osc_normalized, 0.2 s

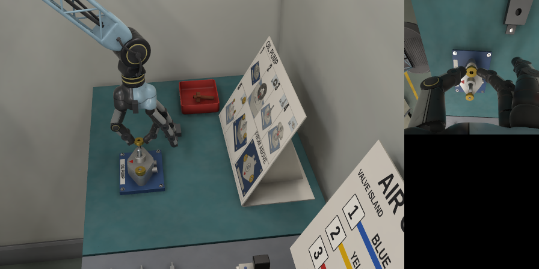R 710 52 86, -1 0 -100, 99 -16 -1, 21, tips 0 -24 176, 30 95 176, 0 21 178, -30 95 176. Camera 537 -1343 1091, 20 79 -58, 96 -27 -3

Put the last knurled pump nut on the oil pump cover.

[-0.002, -0.001, -0.033, 0.000, 0.000, 0.000, 0.92, 0.000, 0.000, 0.000, 0.000, 0.000, 0.000, 0.000, 0.000, 0.000, 0.000, 0.000, 0.000]
